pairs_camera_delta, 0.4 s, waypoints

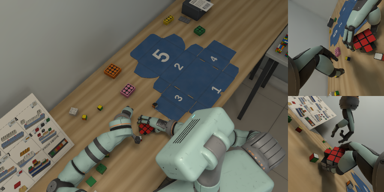R 9 131 1264, -50 24 84, -73 -63 -26, 50, tips 12 14 104, 20 76 105, 5 76 105. L -81 94 1225, -25 33 91, -32 86 -40, 18, tips 13 -18 104, 13 -61 105, 6 -37 62. Base. Camera 1185, -1 -54 -84

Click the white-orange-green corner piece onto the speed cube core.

R: position x=-2 y=+1 z=+6 rotation rx=-0.6 ry=+0.9 rz=-0.7 grip=-14 thumb thumb_x=+6 thumb_y=+45 thumb_z=-21 index index_x=-2 index_y=-32 index_z=-6 middle middle_x=-1 middle_y=-30 middle_z=-7 | L: position x=-1 y=-1 z=+1 rotation rx=-0.1 ry=+0.0 rz=+0.0 thumb thumb_x=+0 thumb_y=+0 thumb_z=+0 index index_x=+0 index_y=+1 index_z=+0 middle middle_x=+0 middle_y=+0 middle_z=-1 | base forward=+0 left=+0 turn_left=+0.0
